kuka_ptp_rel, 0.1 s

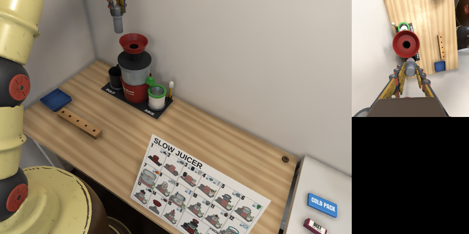R joints -11 39 7 47 0 87 122, 770 152 459, 0 1 -100, -94 35 0, 29. Torso joints 252. Base. Camera 8 -369 904, 61 17 -78, 37 -92 9

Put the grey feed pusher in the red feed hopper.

PTP_REL {A1 1.37, A2 -1.38, A3 0.67, A4 1.57, A5 -0.01, A6 -0.84, A7 -1.38}
GRIP(20.6)
